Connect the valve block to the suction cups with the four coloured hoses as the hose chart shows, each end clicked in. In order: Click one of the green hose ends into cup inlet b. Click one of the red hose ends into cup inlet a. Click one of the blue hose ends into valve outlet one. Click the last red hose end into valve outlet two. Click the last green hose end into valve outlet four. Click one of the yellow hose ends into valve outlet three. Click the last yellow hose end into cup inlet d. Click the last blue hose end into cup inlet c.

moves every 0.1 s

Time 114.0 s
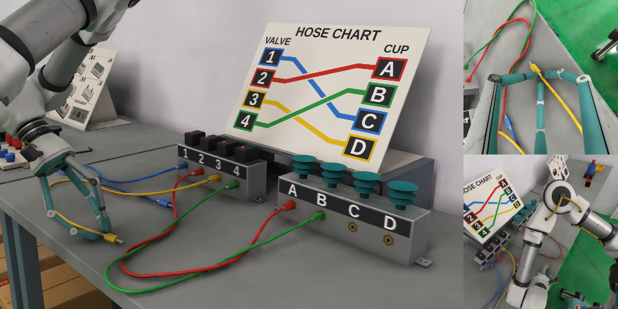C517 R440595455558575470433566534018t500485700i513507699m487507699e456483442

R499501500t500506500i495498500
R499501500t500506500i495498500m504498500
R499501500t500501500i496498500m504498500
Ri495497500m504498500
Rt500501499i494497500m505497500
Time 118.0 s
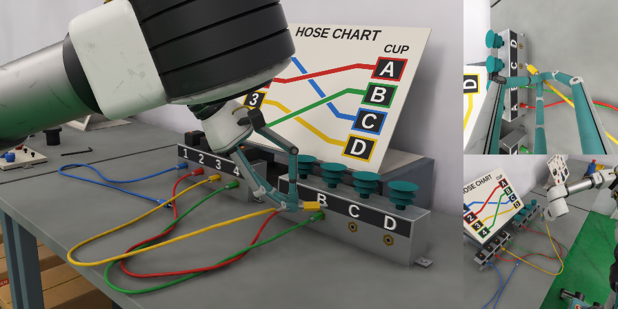C517 R524573434561579509422562490000t500498696i506501700m494500700e495499342

R551522466500473500500e482585417
R547522470500473500500
R543522475500473500500
R538522480500473500500
R533521485500473500500
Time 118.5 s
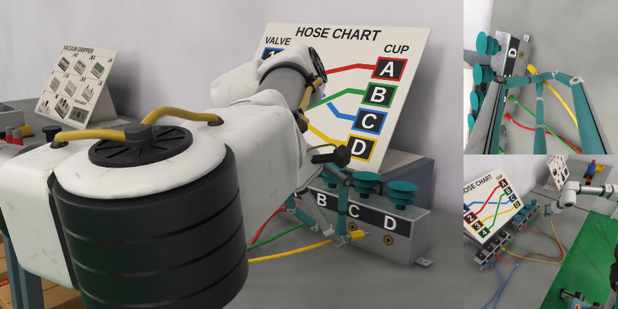C517 R544583424552580531431560460000t500498696i506501700m494500700e487526316

R528517489500473500500
R523514492500473500500
R516509494500475500500
R511505496500479500500
R506502498500486500500
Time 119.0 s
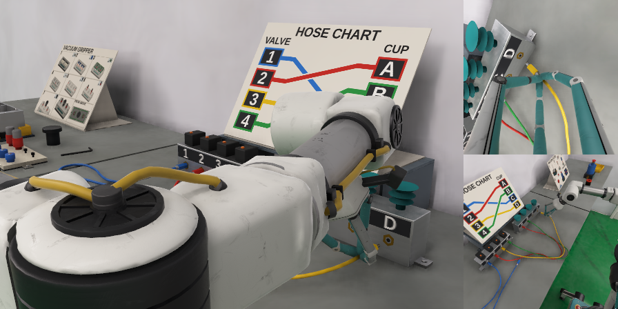C517 R551588422539580545446559441000t500498696i506501700m494500700e482533310

hold
hold
hold
hold
hold
R502498504501503499500
